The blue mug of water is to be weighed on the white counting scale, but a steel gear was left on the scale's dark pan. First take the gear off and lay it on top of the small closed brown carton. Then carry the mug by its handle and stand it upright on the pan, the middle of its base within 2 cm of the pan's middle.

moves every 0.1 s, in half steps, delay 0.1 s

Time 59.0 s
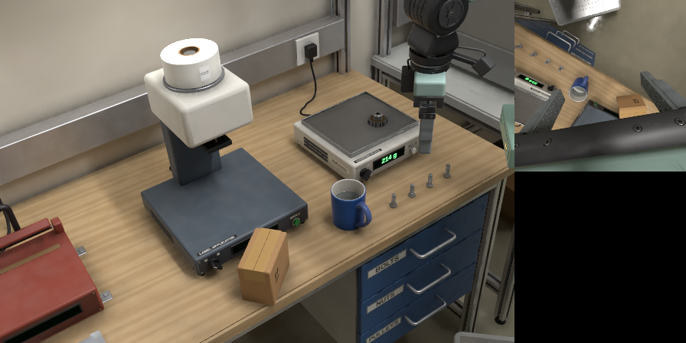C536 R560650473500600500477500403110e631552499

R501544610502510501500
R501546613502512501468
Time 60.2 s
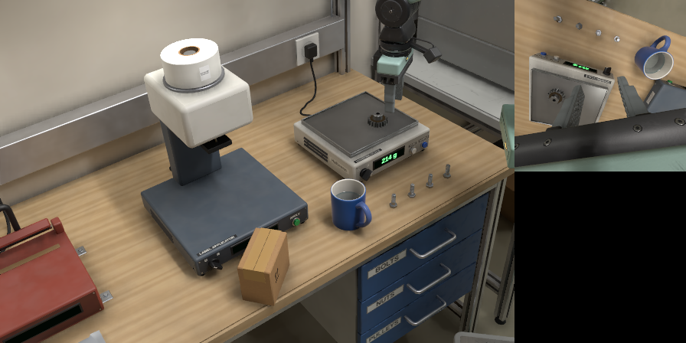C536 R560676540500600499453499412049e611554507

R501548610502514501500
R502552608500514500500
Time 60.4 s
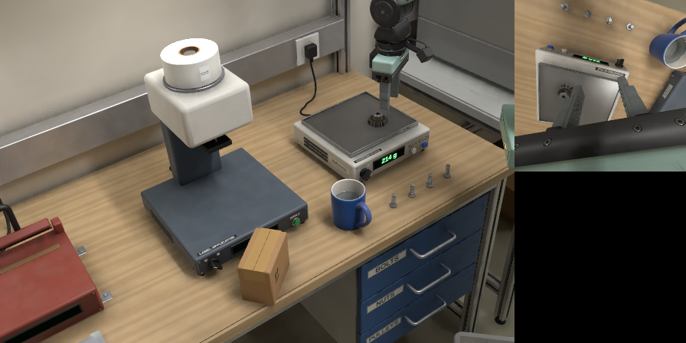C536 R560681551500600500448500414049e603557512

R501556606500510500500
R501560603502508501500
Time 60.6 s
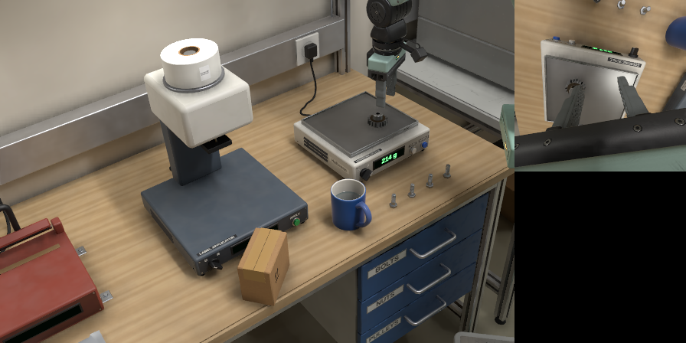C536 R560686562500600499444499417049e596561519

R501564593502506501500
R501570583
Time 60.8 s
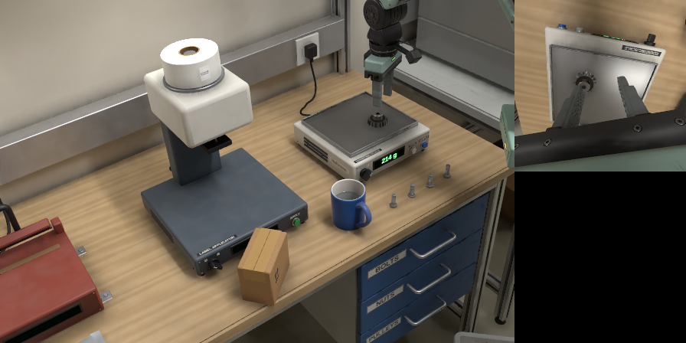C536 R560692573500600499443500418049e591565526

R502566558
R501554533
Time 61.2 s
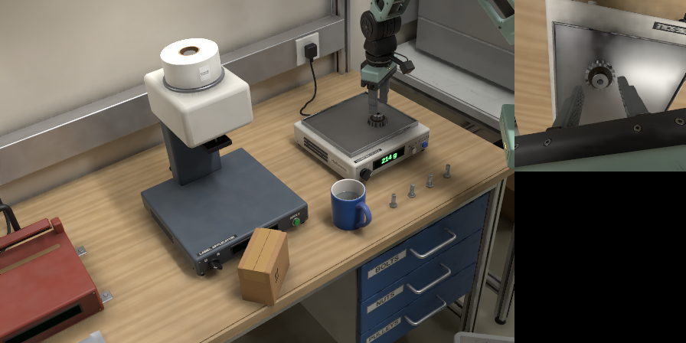C536 R560705583500600499442500419049e583576540

hold
hold
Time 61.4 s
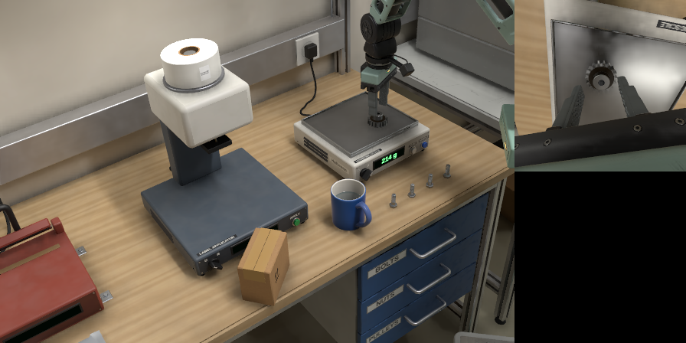C536 R560706584500600500442500419049e583577541

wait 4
R501496496
hold
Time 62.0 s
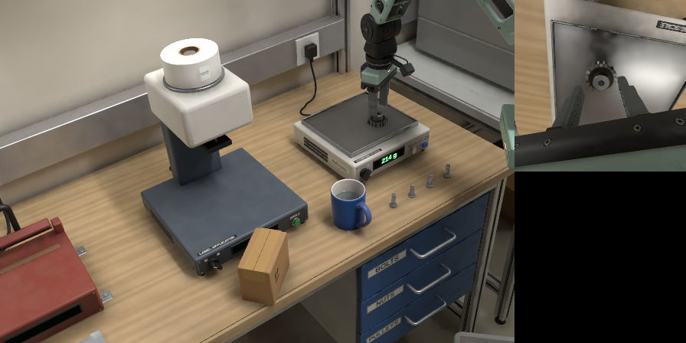C536 R560706583500600500442500419049e583577541

hold
hold
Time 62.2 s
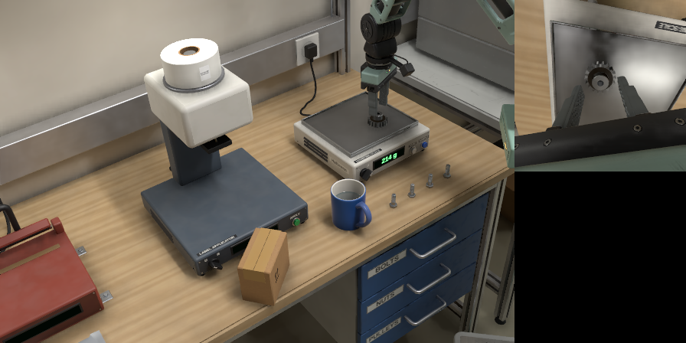C536 R560706583500600500442500419049e583576541

R501510498
R501522498
R500528497
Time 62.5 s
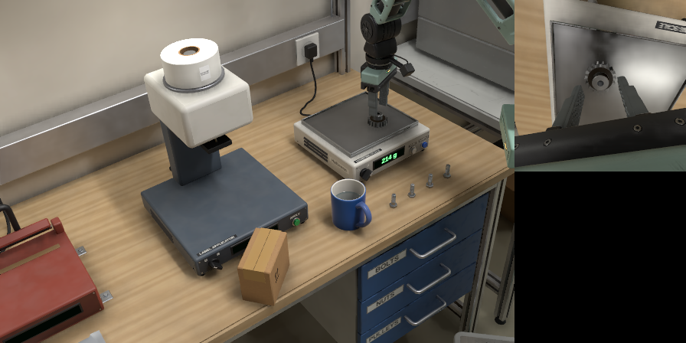C536 R560706583500600500442500419049e583577541

R500524497
R500514497
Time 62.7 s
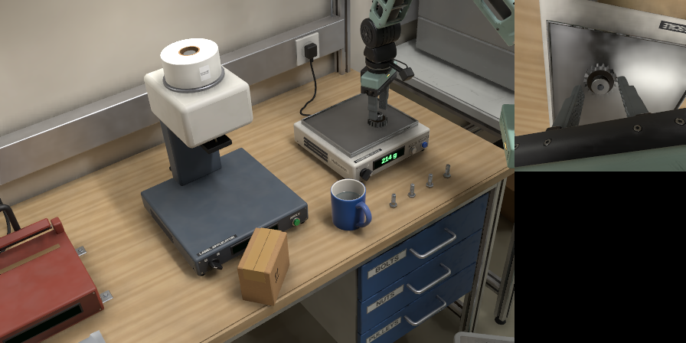C536 R560709583500600500442500419049e582579543

R501504498
hold
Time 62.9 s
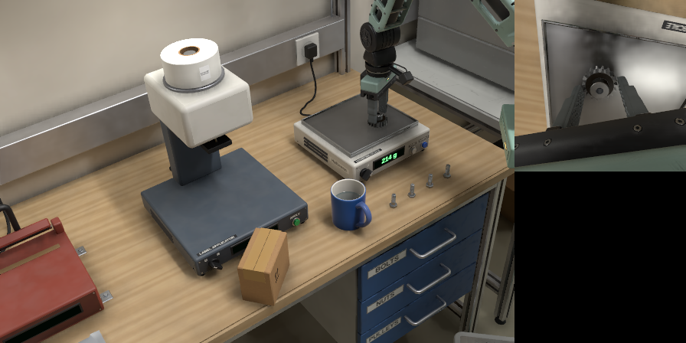C536 R560711583500600500442500419049e581580544

R501498498500502500460
R501498498500502500460
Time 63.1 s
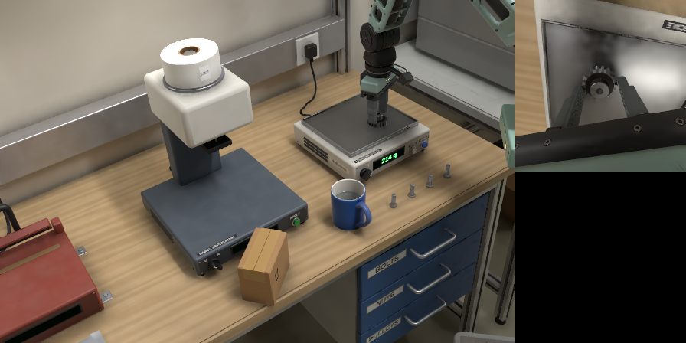C536 R560711583500600500442500419049e581580544

R501498498500500500460
hold
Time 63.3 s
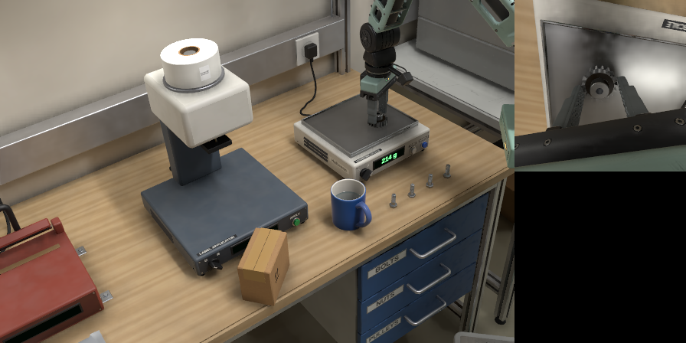C536 R560711583500600500441500419049e581580544

hold
R502498497500500500475
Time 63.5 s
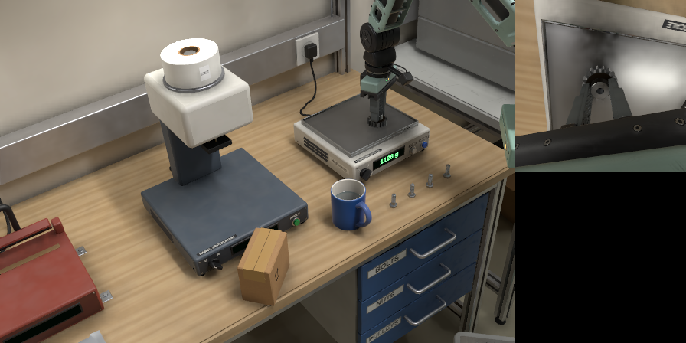C536 R560711583500600500441500419025e581580544

hold
hold
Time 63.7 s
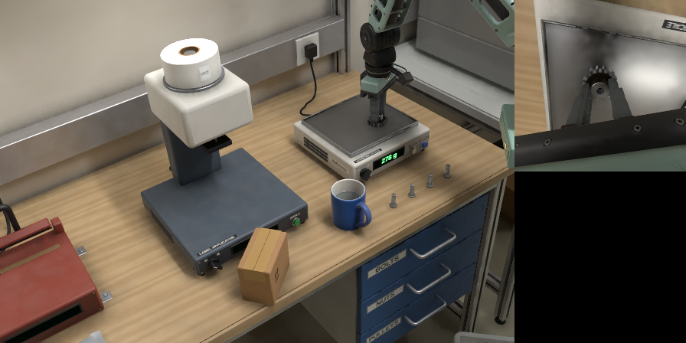C536 R560711583500600499441500419024e581580544

hold
hold
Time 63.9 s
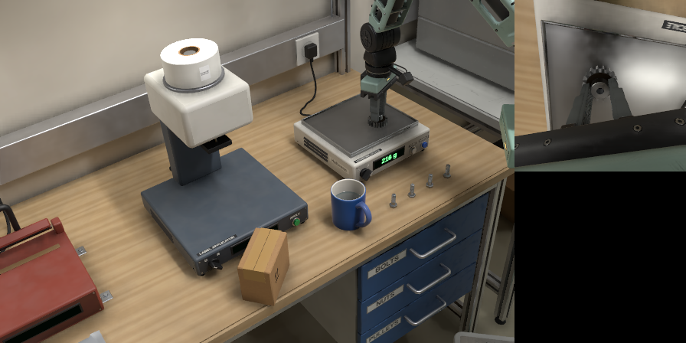C536 R560711583500600499441499419024e581580544

hold
R501482498
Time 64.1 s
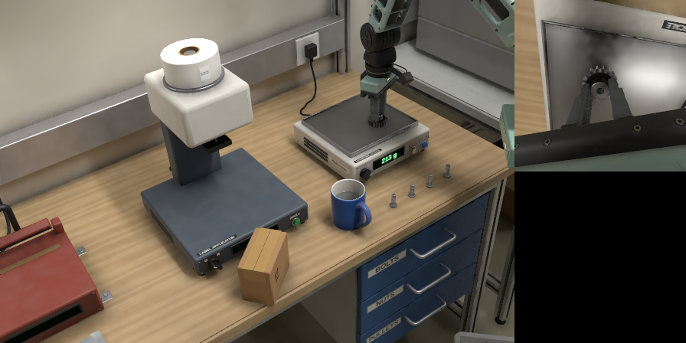C536 R560711583500600499441500419024e581580544

R498466496
R489450482
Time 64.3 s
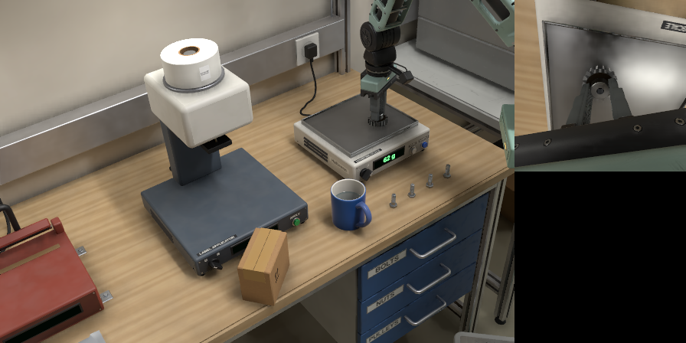C536 R560710583500600499441500419024e581579543

R477444463
R462444440502502501500
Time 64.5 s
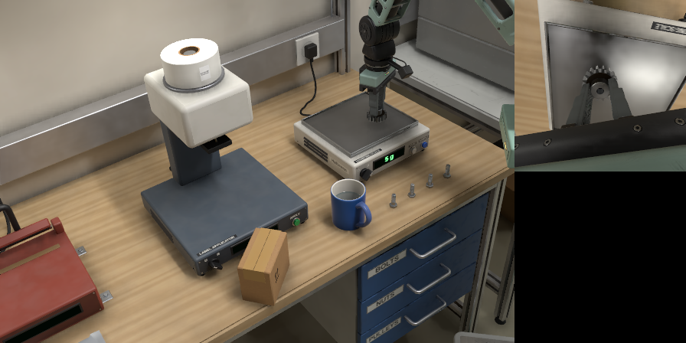C536 R558705581500600499441500419024e582577540

R450448420
R441458409500502500500
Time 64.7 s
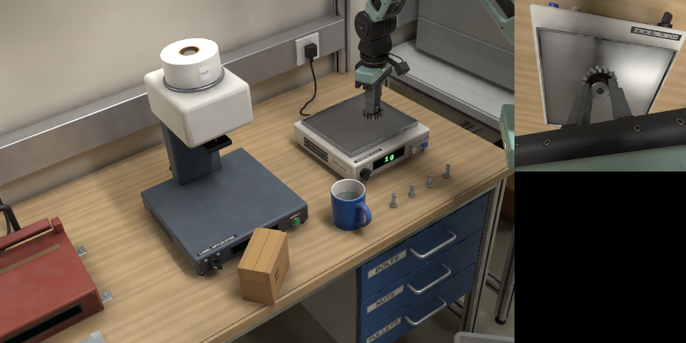C536 R554700575500600500441500419024e583573534

R439464405500504500500e487484423
R439472405500504500500
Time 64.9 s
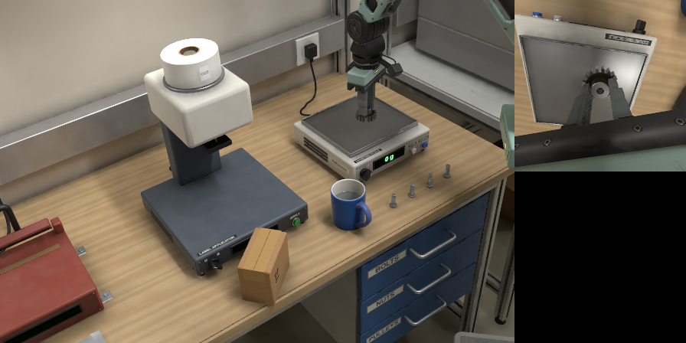C536 R548696566500600500440500420024e583571527

R440474403500506500500
R437476404500506500500
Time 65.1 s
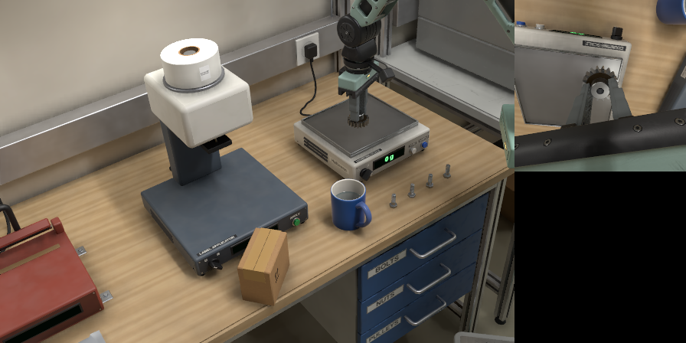C536 R542694556500600500439500421024e581569519

R437480404500506500500
R437482404500506500500
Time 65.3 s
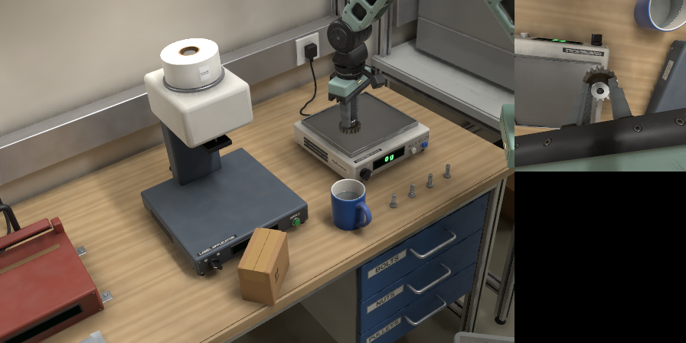C536 R536691547500600500437500422024e580569513

R438484402500506500500
R437486401500506500500
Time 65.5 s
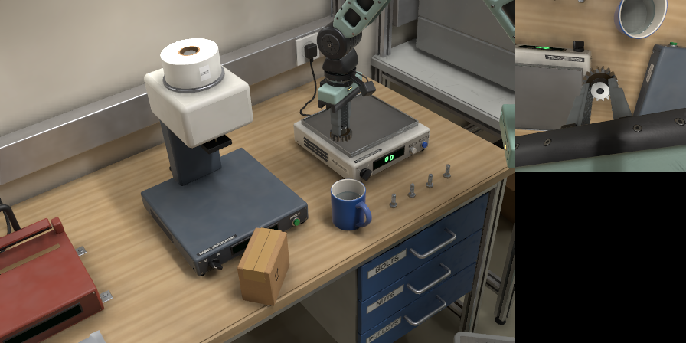C536 R529690538500600500435500424024e579569507

R437488404499506502500
R435488402499506502500
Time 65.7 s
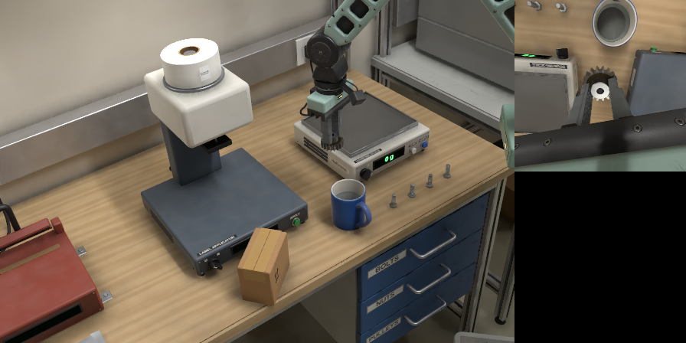C536 R523689528500600500434501425024e577570502

R438488402
R437490401500504500500
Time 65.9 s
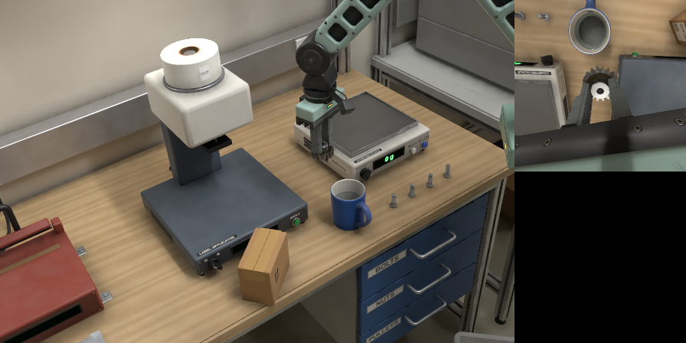C536 R516688518500600500432500426024e575571497

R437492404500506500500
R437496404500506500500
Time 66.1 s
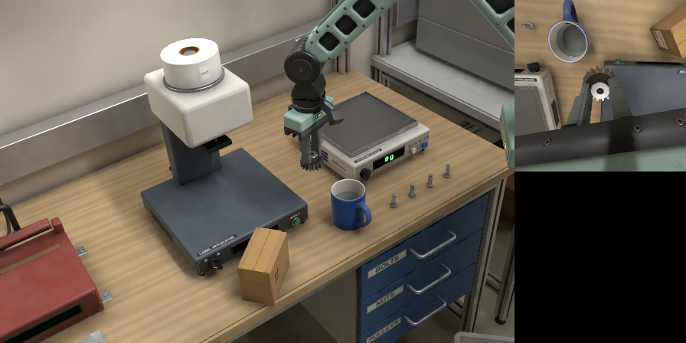C536 R510687509501600500431500427024e573573492

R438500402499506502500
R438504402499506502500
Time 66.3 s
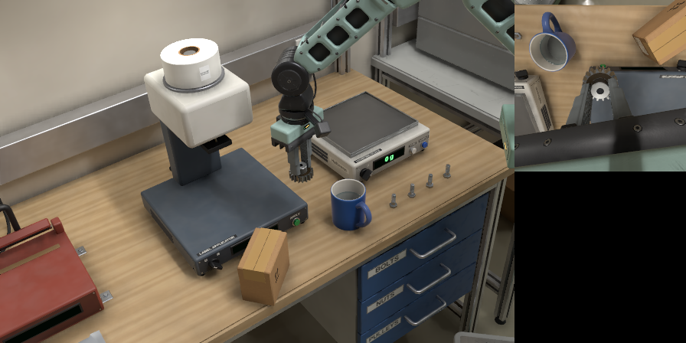C536 R503687499501600500430501429024e571576487

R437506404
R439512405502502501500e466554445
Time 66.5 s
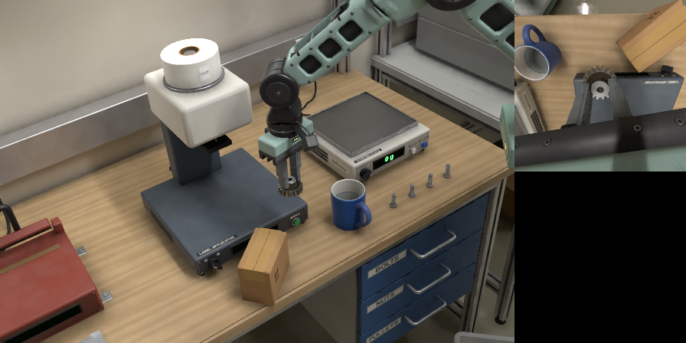C536 R497688490500600500428500430010e568580483

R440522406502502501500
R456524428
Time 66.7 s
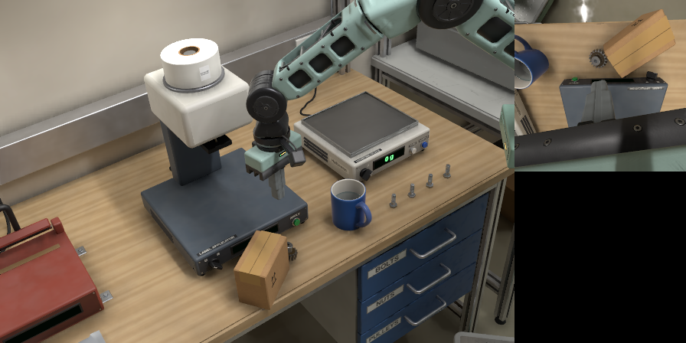C536 R491689480500600500428501431000e564585478

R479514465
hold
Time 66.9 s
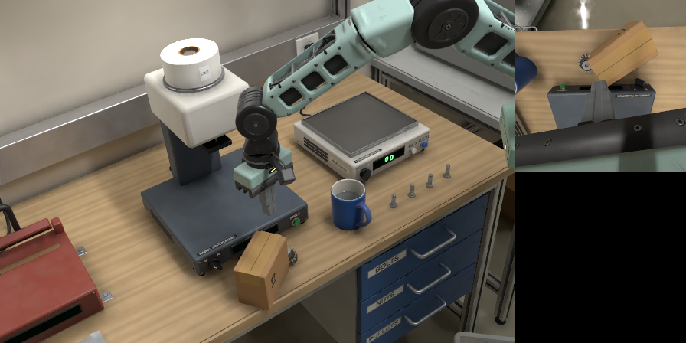C536 R486692474501600501427501431000e561591473

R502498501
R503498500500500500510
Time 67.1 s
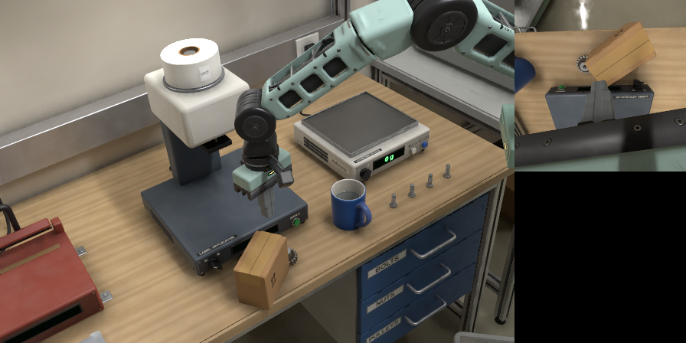C536 R486692473500600501427501431000e561592472

R506502505500504500507
R509508512497508500509
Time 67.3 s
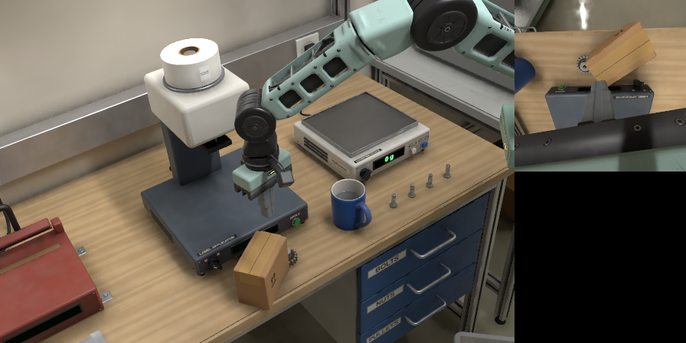C536 R486692473500600501427501431000e561592473

R511514518497518500500
R514514518497526498513
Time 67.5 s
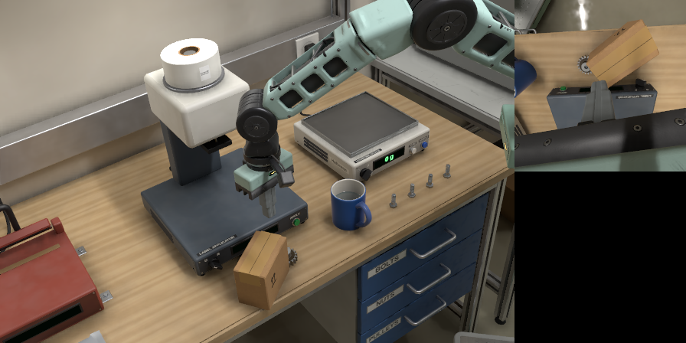C536 R487694475500600499425500434004e561591473

R514512515497532498500
R512512514495536496513
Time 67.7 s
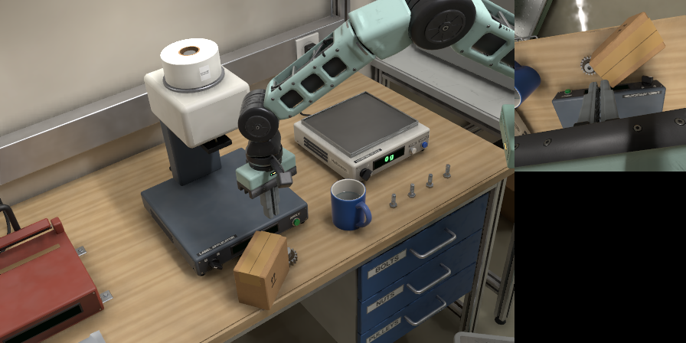C536 R488695477501600498419500442005e560591474

R512512514495538496500
R510512513494538498504
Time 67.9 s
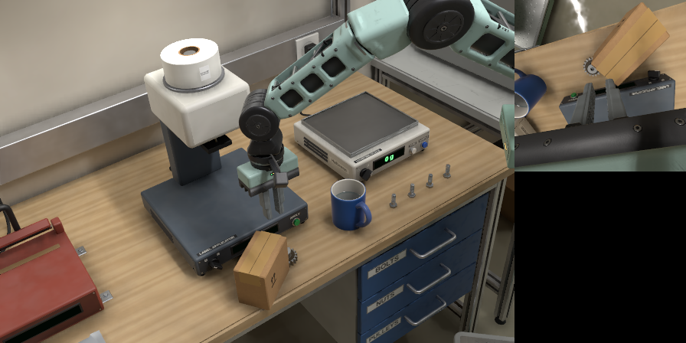C536 R489697478502600497412500453017e560592474

R509510512494538498500
R510512513494538498505
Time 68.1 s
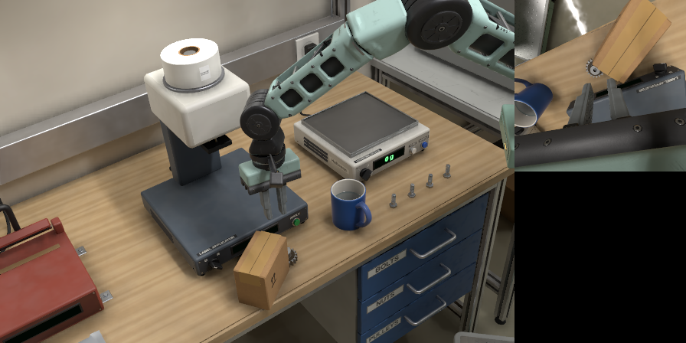C536 R490698479502600494407500464021e560592475

R512514511494538498500
R510514510494538501504
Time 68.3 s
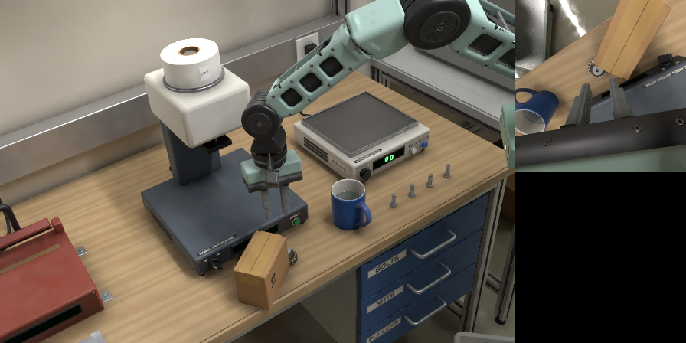C536 R491699481502600492403500477026e559592475

R507514508494538501500
R507514508494538501504
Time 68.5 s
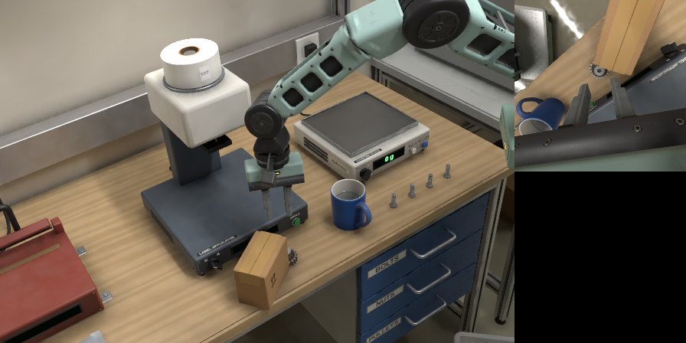C536 R492701482501600490401500487030e559592476

R507516508493538500500
R505516506493538500505
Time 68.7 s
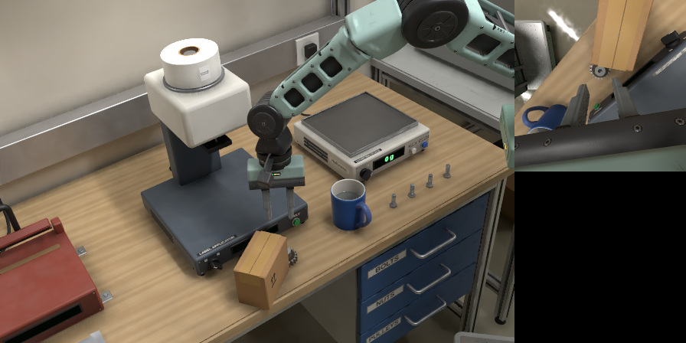C536 R492703483499599488400500504034e559592476

R505518504494538501500
R505522504496536502507
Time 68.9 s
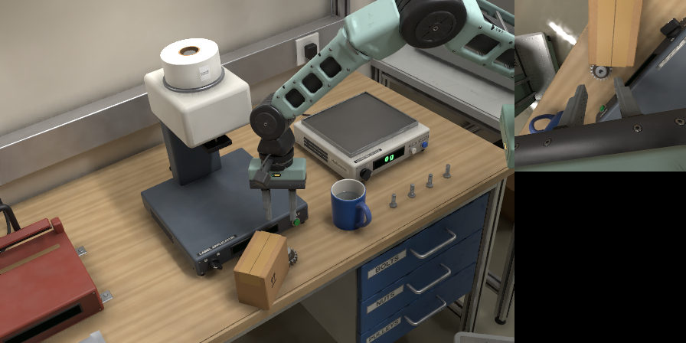C536 R492705483498599485401500517039e559592477

R503528502496528502500
R503536502497520500500
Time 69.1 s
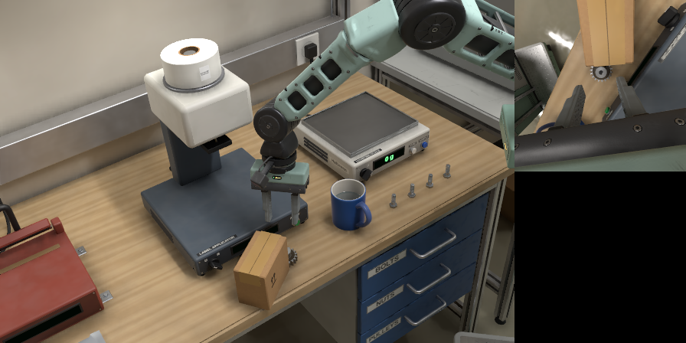C536 R493707484495599485404500529046e558593477

R501552498497512500500
R500570493
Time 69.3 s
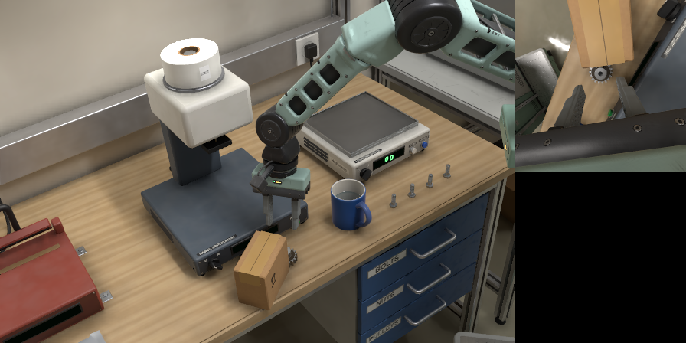C536 R493711484494599484406500534046e557594477

R499568492
R500552493
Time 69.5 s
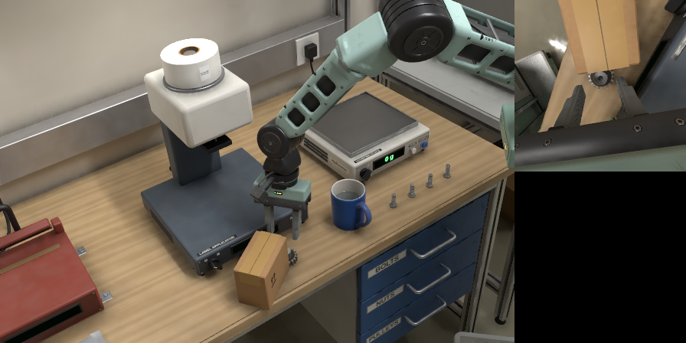C536 R493719483494598483407501536046e554598478

R501526496
R501510498
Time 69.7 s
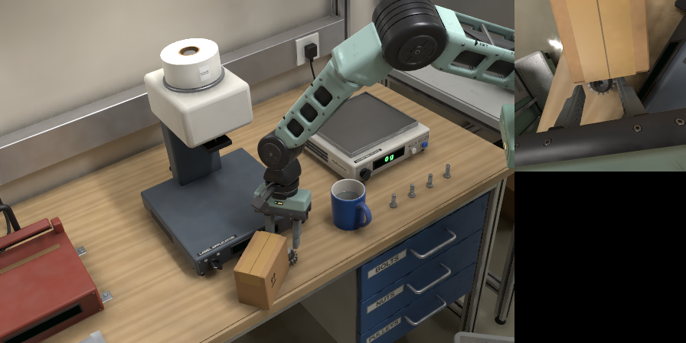C536 R492723482494598483406500535046e552602478

hold
hold
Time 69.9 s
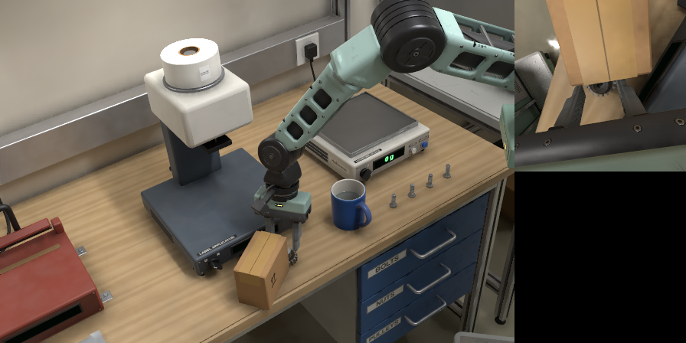C536 R492724482494598483406500535046e552603478

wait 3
R503498500
hold
hold
R503510500
R503522500e492518494
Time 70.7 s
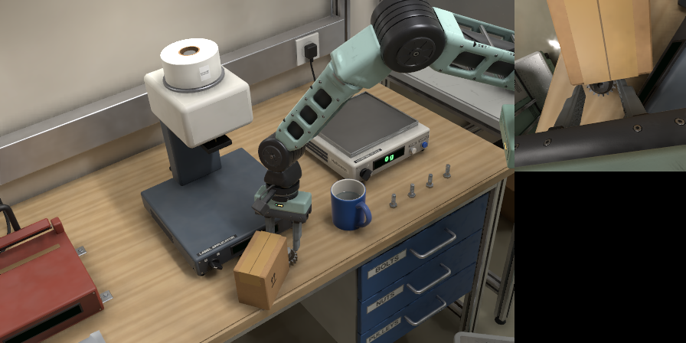C536 R492724482494598483406500535046e552603478

R503530500
R501526498
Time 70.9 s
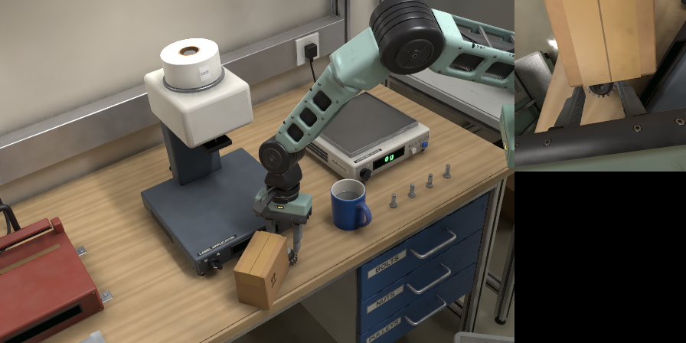C536 R493726483494598483406500535046e551605478

R502516501
hold
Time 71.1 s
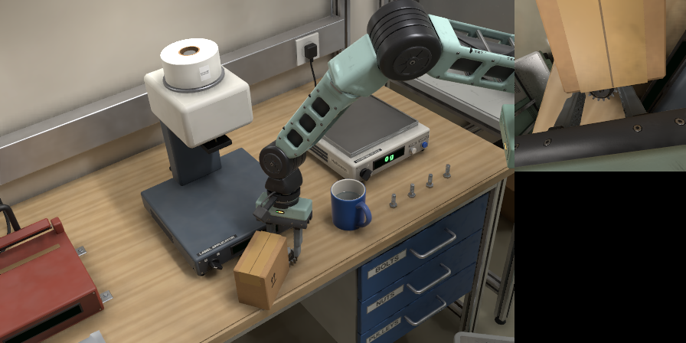C536 R493729482494598483406500535046e550607477

hold
R501498498502500501460
